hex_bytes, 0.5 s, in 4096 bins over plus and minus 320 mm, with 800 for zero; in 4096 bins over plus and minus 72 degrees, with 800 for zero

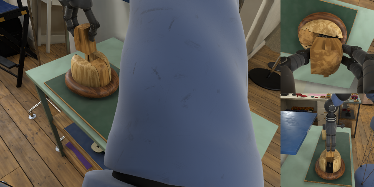R -207 377 768, 1 100 0, -83 1 56, 61, tips 0 -42 176, 15 41 178, -15 41 178. Camera 626, 4 67 74, 100 -6 0

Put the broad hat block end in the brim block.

7F78B48698028068CDB25800800800800800800800800800
